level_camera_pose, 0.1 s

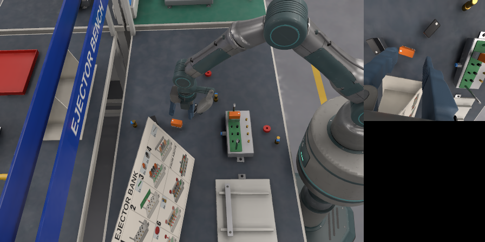R -38 1124 783, 2 100 3, 97 -1 -23, 58. Base. Camera 1227, -5 83 56, 100 6 0
R491781446502600503597499477058 B500500500

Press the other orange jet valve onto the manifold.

R484785445500600501596500473058
